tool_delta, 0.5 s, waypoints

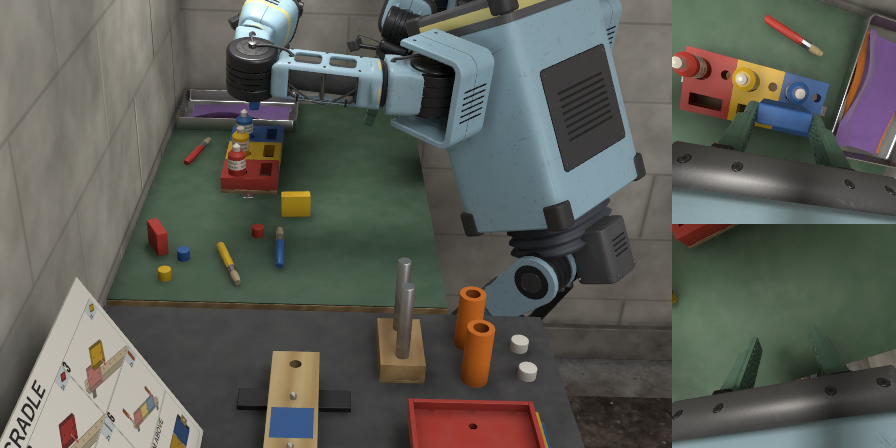R 101 757 1776, -25 97 4, 15 0 99, 54. L -157 727 1845, -29 96 -1, -3 1 100, 57. Base. Camera 898, 2 50 86, 100 -3 0

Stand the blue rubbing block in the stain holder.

R500500500 L458540525499500503494 B500500500
